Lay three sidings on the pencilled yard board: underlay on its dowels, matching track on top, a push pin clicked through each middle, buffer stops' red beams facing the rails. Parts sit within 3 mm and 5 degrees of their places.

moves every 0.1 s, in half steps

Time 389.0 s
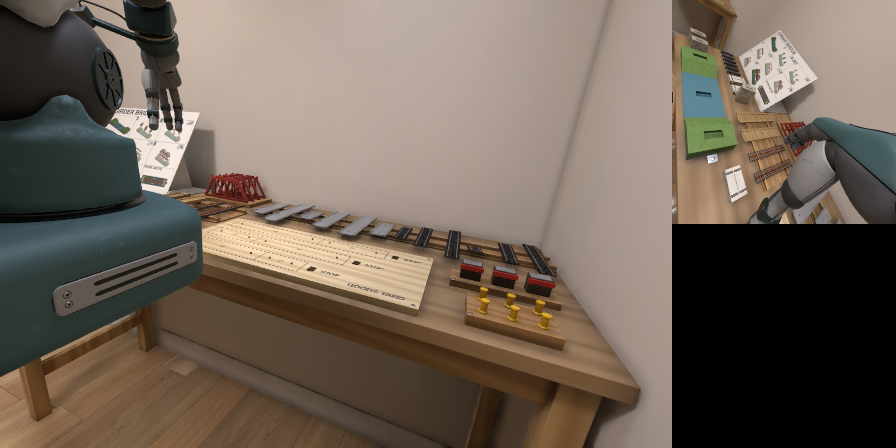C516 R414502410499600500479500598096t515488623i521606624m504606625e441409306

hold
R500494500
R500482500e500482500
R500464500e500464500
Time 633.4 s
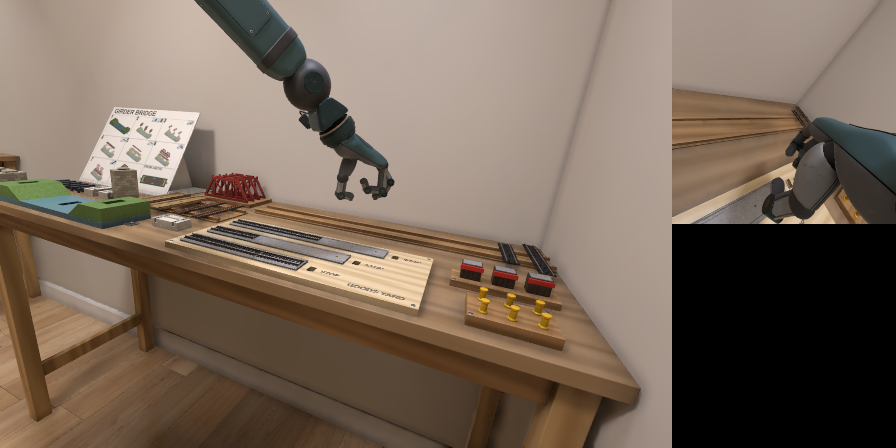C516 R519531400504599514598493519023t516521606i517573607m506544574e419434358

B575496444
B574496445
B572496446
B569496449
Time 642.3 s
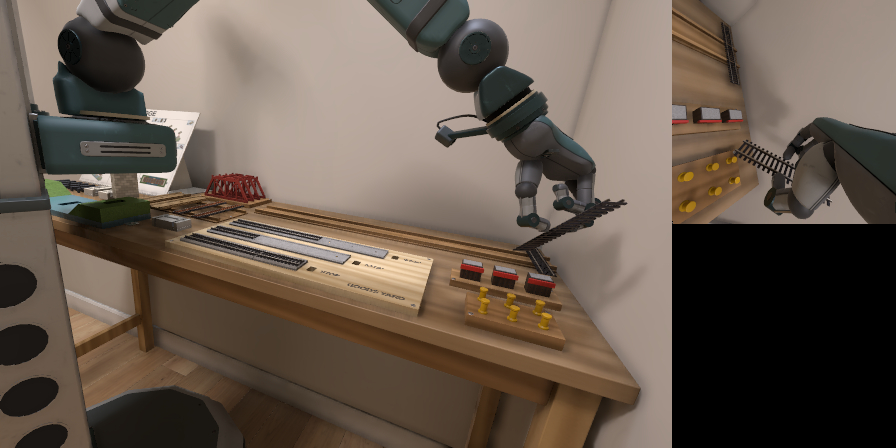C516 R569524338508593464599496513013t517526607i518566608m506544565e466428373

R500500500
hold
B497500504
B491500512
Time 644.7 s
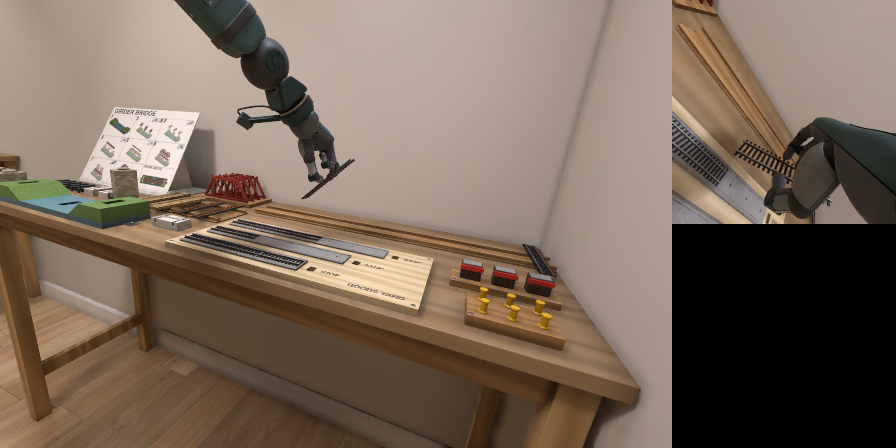C516 R494524406534593486546496589013t517526607i518566608m506544565e407428340

R500500500 B451496560
B456497554
B461497546
R500500500 B467498537
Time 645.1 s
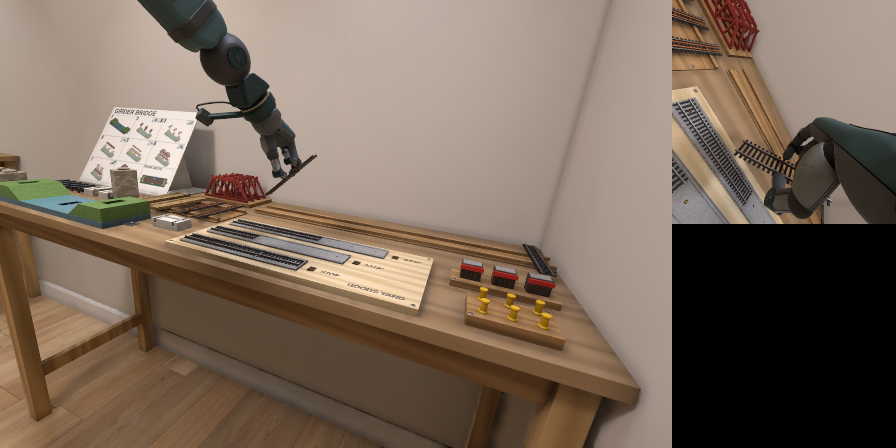C516 R476524409536593492530497595013t517526607i518566608m506544565e401428330

B474498529
R502502502t501502499i500495498m500501500 B481499519
B489499511
R502500500
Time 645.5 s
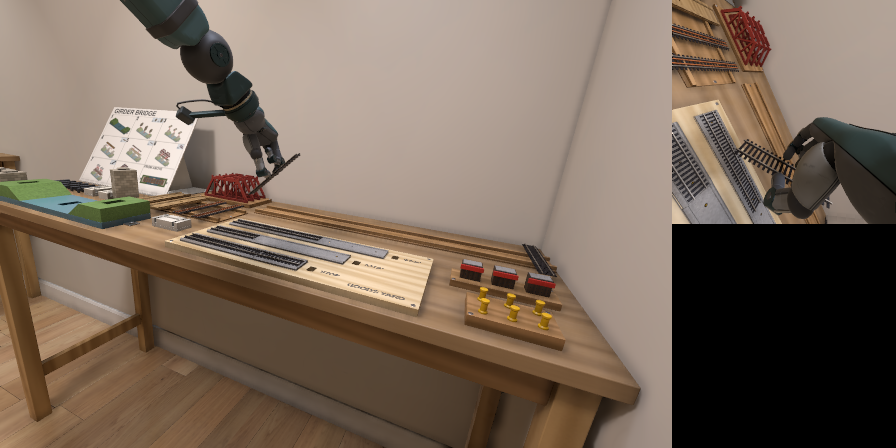C516 R470524408537593494524496597014t518526607i517566608m506544565e400428324

R500500500
hold
hold
hold
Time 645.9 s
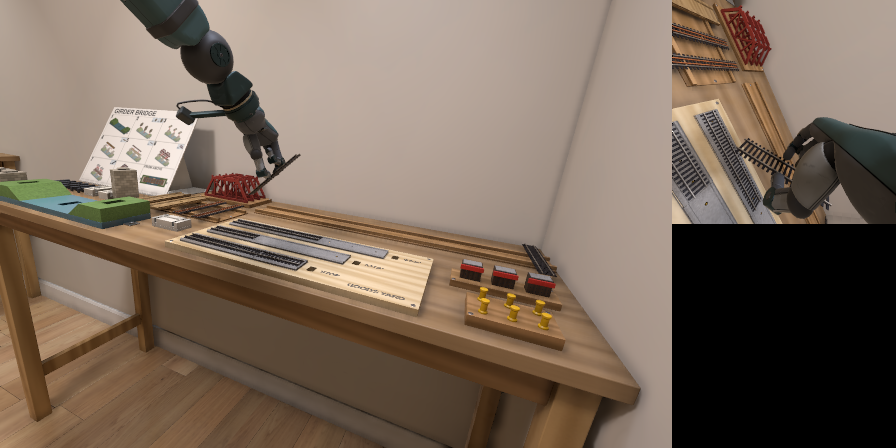C516 R470524408537593494524497597014t518526607i517566608m506545565e400428324

hold
hold
hold
hold
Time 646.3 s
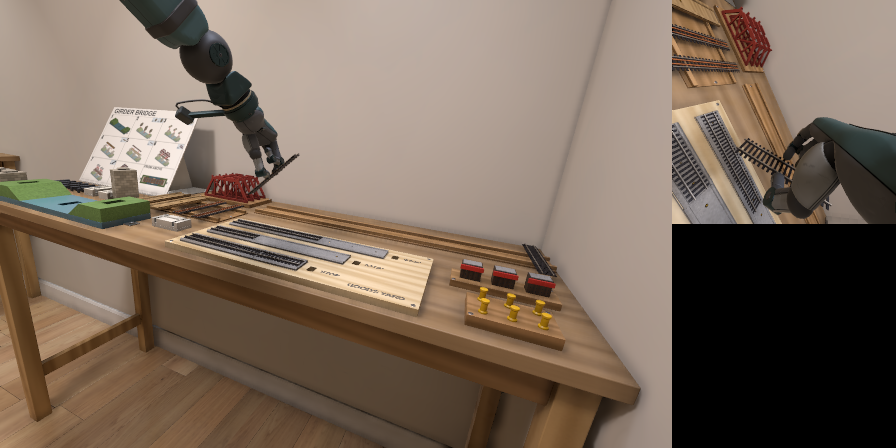C516 R469524408537593494524497597014t518526607i517566608m506545565e400428324

R522506495500504500500
R548512489500506500500
R571518482500510500500
R581520480500512500500
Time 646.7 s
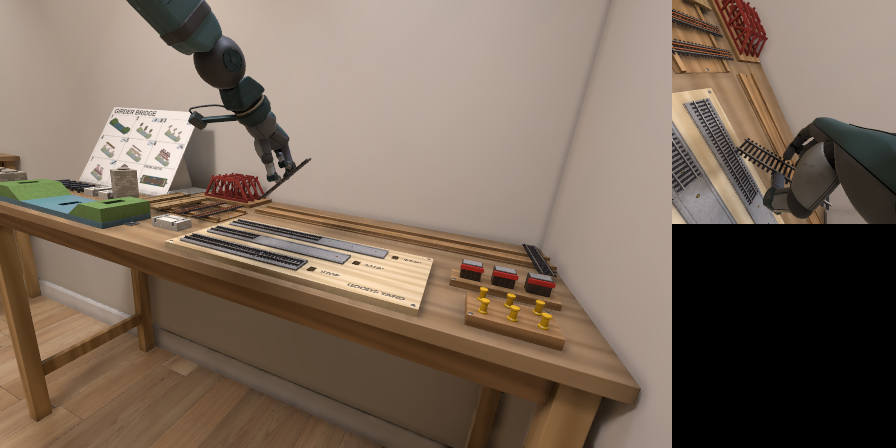C516 R478526407536593493528497596014t518526607i517566608m506545565e404432325

R585520475500512500500
R585520471500512498500
R584520469500512498500
R577518470500510500500
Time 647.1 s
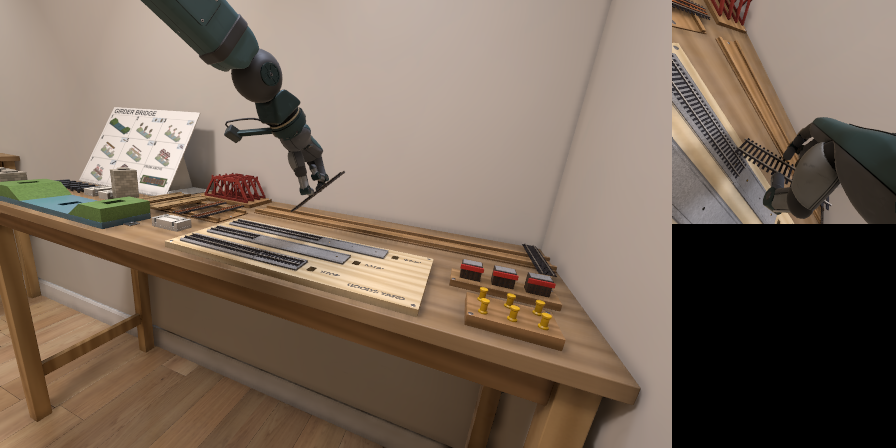C516 R495530401536593489536497593014t518526607i517566608m506545565e412441324

R561514477500508500500
R543510482500506498500
R521504489
hold
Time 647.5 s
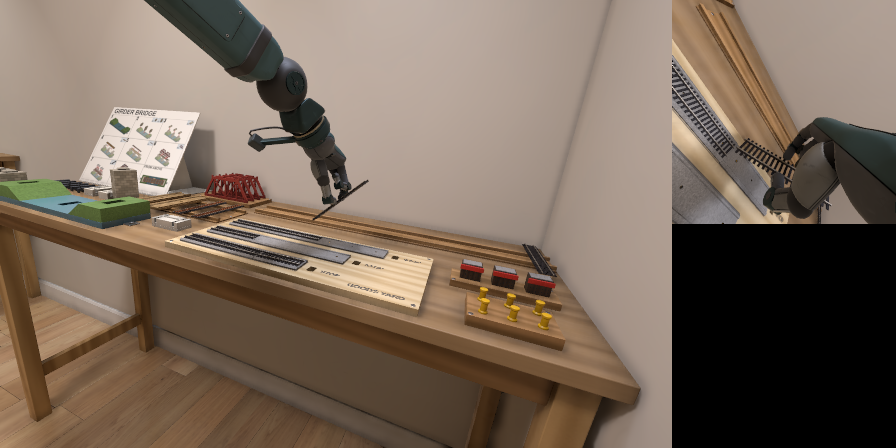C516 R505532397535593488540497592014t518526607i517566608m506545565e417448323

R502500498
Rt499502499
hold
hold
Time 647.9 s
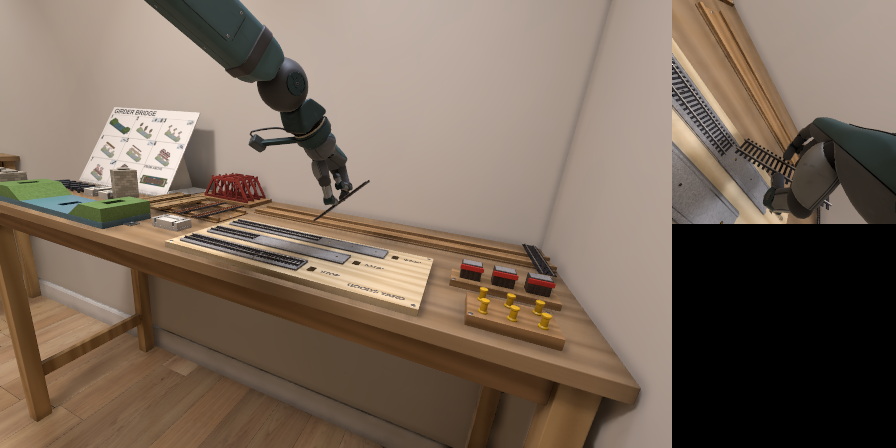C516 R505533397536593488540497592014t518526607i517566608m506545565e417448323

hold
R508516504500498498500
R516532505498496496500
R518544505498496494500
